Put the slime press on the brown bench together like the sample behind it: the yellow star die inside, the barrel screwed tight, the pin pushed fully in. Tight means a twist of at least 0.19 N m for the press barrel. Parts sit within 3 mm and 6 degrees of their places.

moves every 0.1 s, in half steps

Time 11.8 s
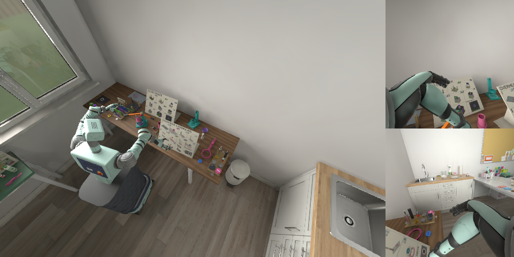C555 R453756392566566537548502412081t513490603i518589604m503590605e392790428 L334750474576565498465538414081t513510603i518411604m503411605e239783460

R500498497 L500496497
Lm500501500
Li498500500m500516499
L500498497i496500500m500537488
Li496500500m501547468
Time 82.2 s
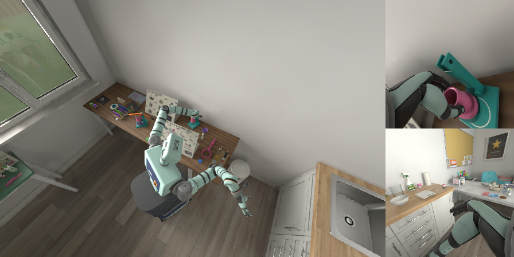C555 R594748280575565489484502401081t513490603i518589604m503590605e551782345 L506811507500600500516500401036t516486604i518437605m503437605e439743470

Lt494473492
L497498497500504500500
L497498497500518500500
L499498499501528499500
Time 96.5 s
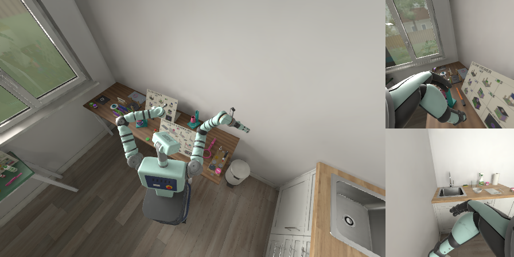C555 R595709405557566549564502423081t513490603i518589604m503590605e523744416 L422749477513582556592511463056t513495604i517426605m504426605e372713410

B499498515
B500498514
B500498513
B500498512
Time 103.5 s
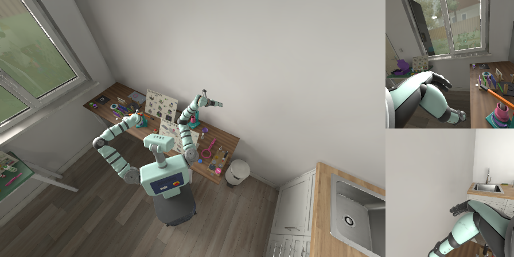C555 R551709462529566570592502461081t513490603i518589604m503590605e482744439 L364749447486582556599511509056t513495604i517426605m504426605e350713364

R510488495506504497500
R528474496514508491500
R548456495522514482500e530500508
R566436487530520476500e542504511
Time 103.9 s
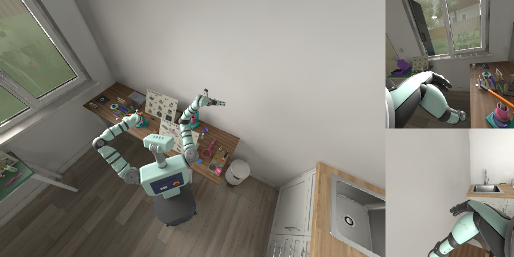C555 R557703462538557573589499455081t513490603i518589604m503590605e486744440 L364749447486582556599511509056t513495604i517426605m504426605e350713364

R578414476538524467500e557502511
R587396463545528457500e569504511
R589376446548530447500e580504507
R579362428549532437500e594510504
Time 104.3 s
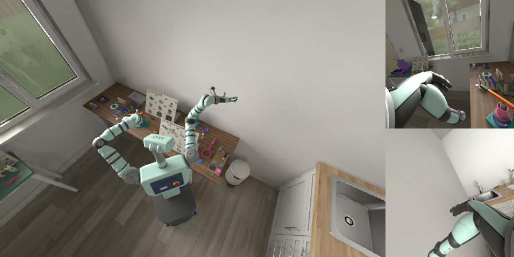C555 R576680454564517575577491436081t513490603i518589604m503590605e501742441 L364749447486582556599511509056t513495604i517426605m504426605e350713364

R561350412549532425500e603508496
R536348403544530416500e601508489
R508350396536528409500e608508479
R477362401529526405500e612508469
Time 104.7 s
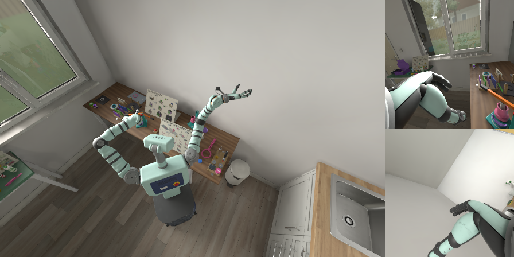C555 R585645434570455555549476416081t513490603i518589604m503590605e523741438 L364749447486582556599511509056t513495604i517426605m504426605e350713365

R452378410519522404500e604504459
R433402426508518405500e597500453
R421426442498514407500e588500447
R417450460490512413500e579498442
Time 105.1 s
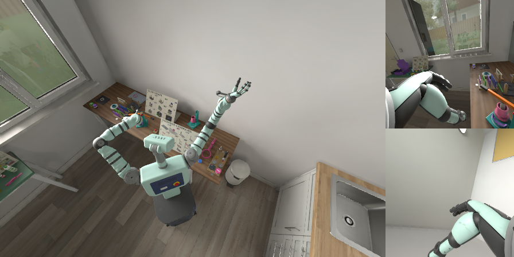C555 R570622418530415543513459410081t513490603i518589604m503590605e545740428 L364749447486582556599511509056t513495604i517426605m504426605e350714365

R422472473485510421500e568494443
R431488484480506433500e551494449
R441500490477504444500
R453508498479504454500
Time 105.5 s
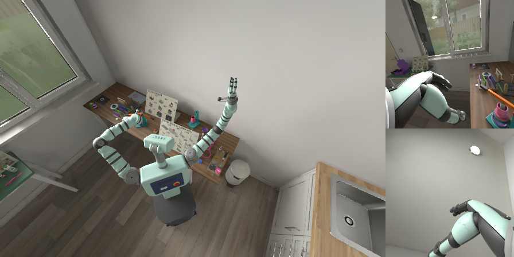C555 R554619415490417554484447417081t513490603i518589604m503590605e558739415 L364749447486582556599511509056t513495604i517426605m504426605e350713365

R466508499483504465500
R479506497488502478500
R490502496494500489500
hold
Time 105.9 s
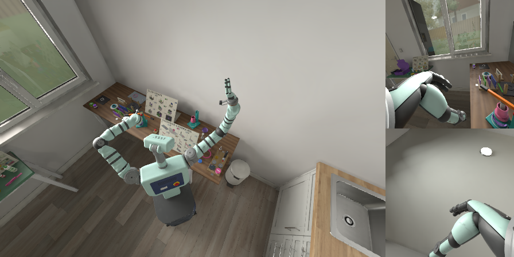C555 R549621416477425562473443422081t513490603i518589604m503590605e562738410 L364749447486582556599511509056t513495604i517426605m504426605e350713365

hold
hold
hold
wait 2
R496498496
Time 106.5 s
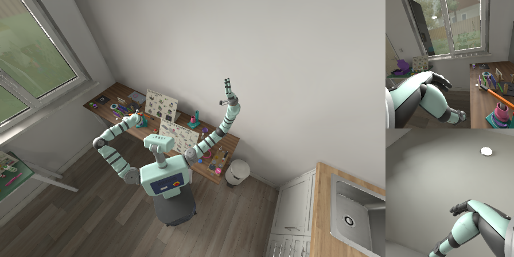C555 R549621416477425562473443422081t513490603i518589604m503590605e562738409 L364749447486582556599511509056t513495604i517426605m504426605e350713365

hold
hold
hold
R498496496499500499500
R496500504497502497500
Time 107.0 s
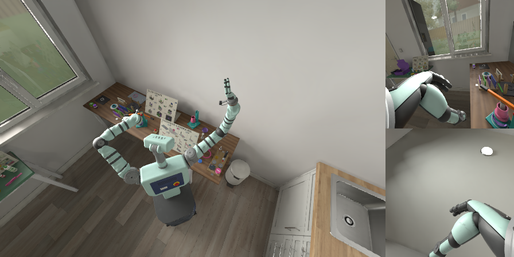C555 R548622416476426563472443423081t513490603i518589604m503590605e562738409 L364749447486582556599511509056t513495604i517426605m504426605e350713365

R488506522495504493500
R480514544491508489500
R469524564485510484500
R463536580482514478500
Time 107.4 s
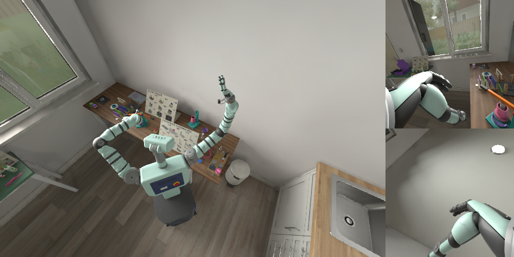C555 R543627428474434571462440430081t513490603i518589604m503590605e562739410 L364749447486582556599511509056t513495604i517426605m504426605e350713365

R459552595477516474500
R456568608476516470500e508524500
R456584617473518465500e511522497
R459602620470518459500e512524492
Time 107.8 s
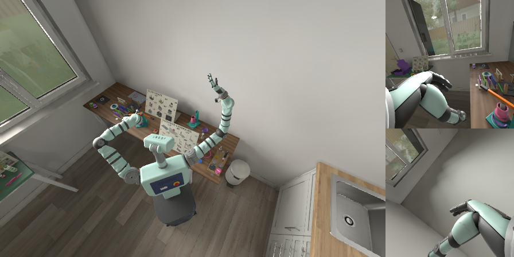C555 R533645455471456585439440448081t513490603i518589604m503590605e564745411 L364749447486582556599511509056t513495604i517426605m504426605e350713365

R463620618468516458500e515524489
R469640615467514454500e516526485
R477652603466510451500e517522481
R485664589464506451500e516520482
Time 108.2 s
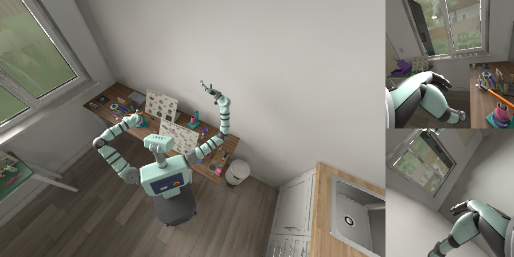C555 R527678480470488595416456468081t513490603i518589604m503590605e567751408 L364749447486582556599511509056t513495604i517426605m504426605e350713365

R494670573464502451500e516514479
R504672555465500452500e517510475
R512670538465496455500e517504472
R517664520464492459500e514498475
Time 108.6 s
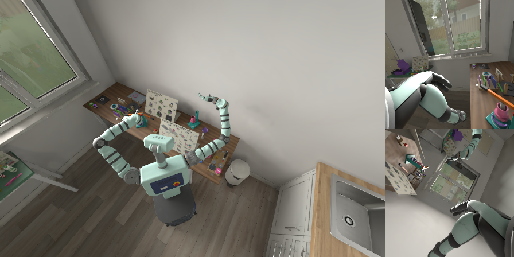C555 R529718492470523593405480475081t513490603i518589604m503590605e571755403 L364749447486582556599511509056t513495604i517426605m504426605e350713365

R523654505466490464500e513494474
R525642493467490468500e510492480
R526624483470488473500e508490483
R527608476473488476500e506488484
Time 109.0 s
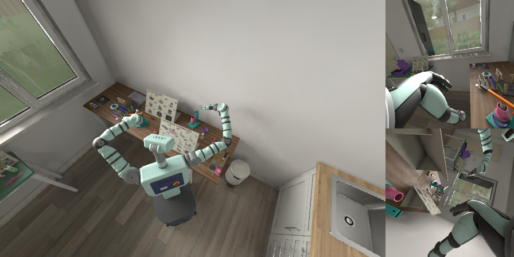C555 R535750490471550582405495469081t513490603i518589604m503590605e574756397 L364749447486582556599511509056t513495604i517426605m504426605e350713365

R524590473475490480500e504488487
R521574473478490486500e502486489
R518558474482492490500e502490491
R514540478487494491500e500488494
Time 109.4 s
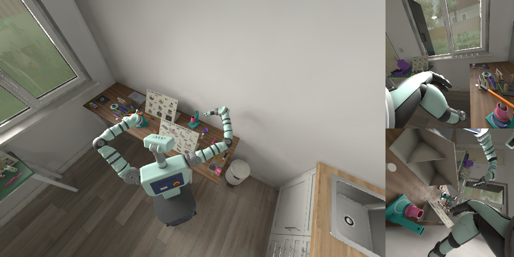C555 R540767485471564571407499463081t513490603i518589604m503590605e575754394 L364749447486582556599511509056t513495604i517426605m504426605e350713365

R509526484490496493500e499492499
R504510490e499494501
hold
R498498496
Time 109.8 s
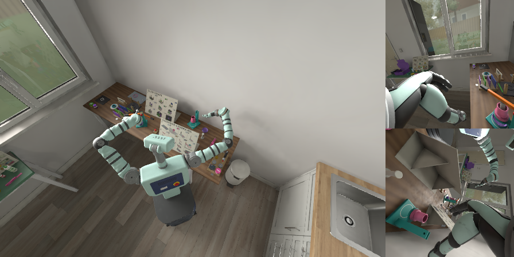C555 R541770483472567569408500462081t513490603i518589604m503590605e575754393 L364749447486582556599511509056t513495604i517426605m504426605e350713365

hold
hold
R500524497
R500554497500502500500
R501576496501504501500
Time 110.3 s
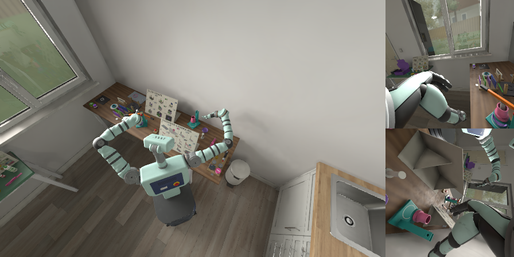C555 R541776483472567569407500463081t513490603i518589604m503590605e576756392 L364749447486582556599511509056t513495604i517426605m504426605e350713365

R500590494
R498596496
R500594497501502499500
R500594497
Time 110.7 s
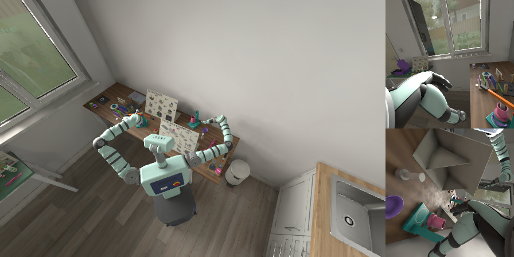C555 R540798483473566570407500464081t513490603i518589604m503590605e578763391 L364749447486582556599511509056t513495604i517426605m504426605e350713365

R501594496500500500500
R501594496499498499500
R500590497499496499500
R500574497
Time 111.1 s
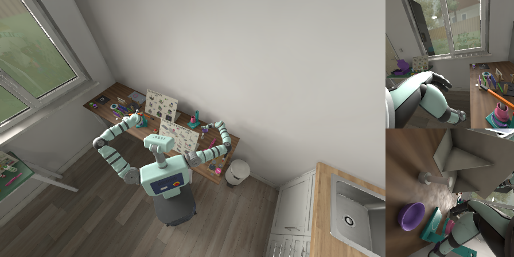C555 R541820483472567569407500463081t513490603i518589604m503590605e577773393 L364749447486582556599511509056t513495604i517426605m504426605e350713365

R498552496500498500500
R498524496
R500504497
hold
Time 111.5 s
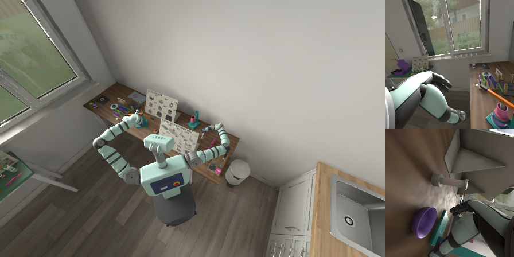C555 R540827483471567569408500462081t513490603i518589604m503590605e576778394 L364749447486582556599511509056t513495604i517426605m504426605e350713365

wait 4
R501494499
hold
hold
hold
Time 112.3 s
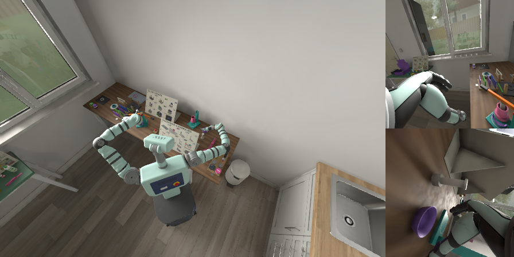C555 R541827483471567569408500462081t513490603i518589604m503590605e576778394 L364749447486582556599511509056t513495604i517426605m504426605e350713365

R500518497499498499500t500502500i500499500m500499500
R500538497t500509503i500494502m500497501
R499542499t500504501i500496501m500496500
R500536497t500499500i500499500m500498500
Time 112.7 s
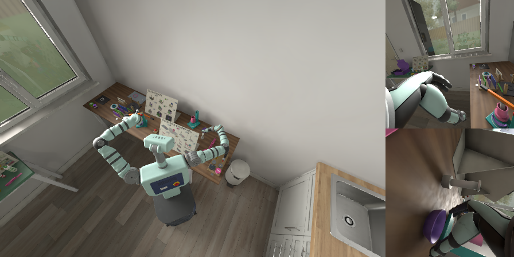C555 R541836483471567568408500461078t513495605i518584606m503586606e575782395 L364749447486582556599511509056t513495604i517426605m504426605e350713365

R500528497t500497499
R500520497
R500508497i500504499
hold
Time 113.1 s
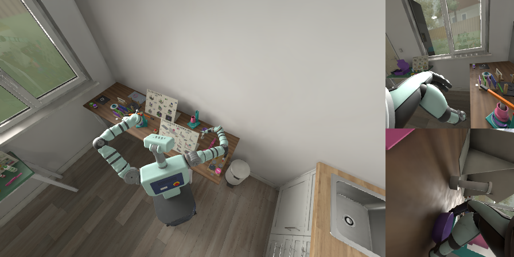C555 R541840483471567568408500461080t513492604i518584606m503586605e574785396 L364749447486582556599511509056t513495604i517426605m504426605e350713365

hold
hold
R499498499t500508501i500496500m500496500
Ri500496500
R500496497i500496500m500495500
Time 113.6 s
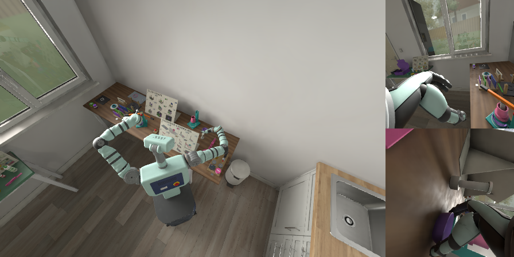C555 R540840483471567568408500461073t513497605i518582606m503584605e573785396 L364749447486582556599511509056t513495604i517426605m504426605e350713365

Rt500504500i500496500m500495500
Rt500504500i500495500m500495500
Rm500495500
Rt500499500i500496500m500500499
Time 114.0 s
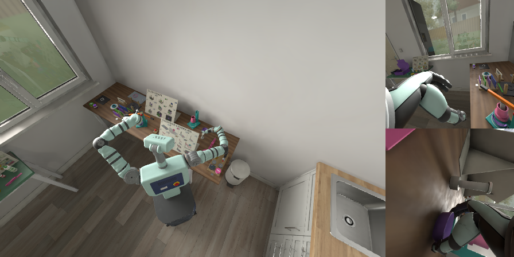C555 R541840483471567568408500461064t513502605i517577605m504579605e574785396 L364749447486582556599511509056t513495604i517426605m504426605e350713365

Ri500496500m500501500
Ri500496500
Ri500496500
Ri501500500
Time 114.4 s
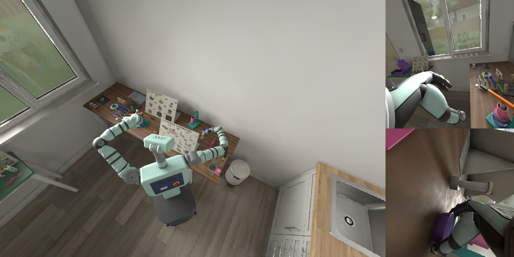C555 R541840483471567568408500461065t513499605i518574605m504580605e574785396 L364749447486582556599511509056t513495604i517426605m504426605e350713365

Rt500506500i500498500m500498500
Rt500510501i500496500m500496500
Rt500512501i499493500m500496500
hold
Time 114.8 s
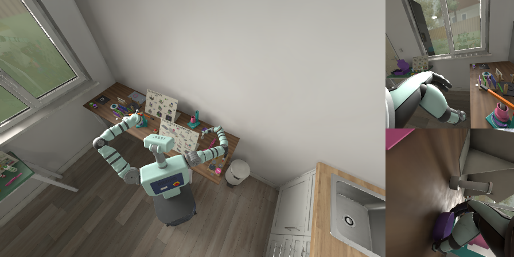C555 R541840483471567568408500461061t513503605i518574605m503579605e574785396 L364749447486582556599511509056t513495604i517426605m504426605e350713365

Rt500510500i500491500m500496500
Ri500491500
hold
hold
